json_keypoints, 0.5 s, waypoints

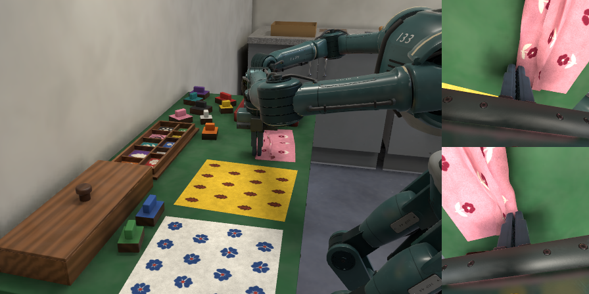R 460 -232 13, 0 1 -100, 99 11 0, 2. L 442 -48 13, -1 -1 -100, -100 -8 1, 3. Base. Camera 279 1020 490, 22 -89 -40, -97 -24 0
{"right": {"points": [460.0, -232.9, 133.3, 448.9, -233.6, 13.3, 471.1, -231.0, 13.3]}, "left": {"points": [443.2, -47.7, 133.2, 430.2, -49.3, 13.4, 453.4, -47.4, 13.1]}, "base": [0.0, 0.0, 0.000]}

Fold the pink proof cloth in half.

{"right": {"points": [460.4, -233.0, 130.3, 450.5, -233.4, 10.3, 470.3, -231.1, 10.3]}, "left": {"points": [443.3, -47.8, 131.2, 432.1, -49.2, 11.3, 452.0, -47.4, 11.1]}}
